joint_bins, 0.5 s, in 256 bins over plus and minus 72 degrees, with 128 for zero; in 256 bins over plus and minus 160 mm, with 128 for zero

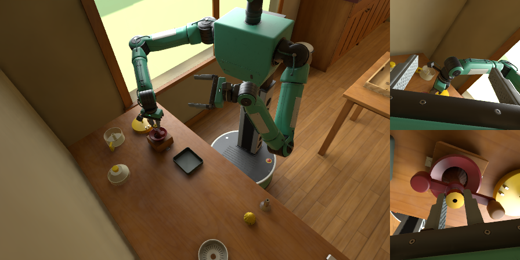R joints 78 51 -95 104 79 -79 -146, 564 -269 160, 0 -1 -100, 35 -94 1, 26. L joints 39 16 -16 129 -113 67 20, 526 23 521, 40 -91 -7, -82 -39 41, 110. Torso joints 784. Base. Camera 1056 524 1126, -47 -46 -76, -63 77 -8

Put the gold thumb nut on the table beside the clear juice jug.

130 129 130 130 130 125 127 35 128 128 128 128 128 128 128 255 128 128 128 128
